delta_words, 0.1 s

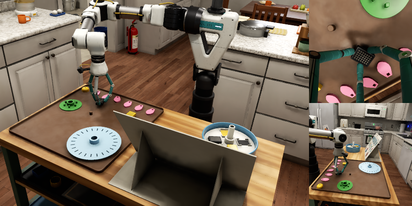R -223 697 1205, 0 100 0, 10 0 99, 33, tips 0 -22 198, 22 11 199, -20 11 199. Base. Camera 728, 3 50 87, 100 -5 0

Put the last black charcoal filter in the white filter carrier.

R right 28 up 32 near 15 ccw 3 close 15t500507498i487494496m513494496
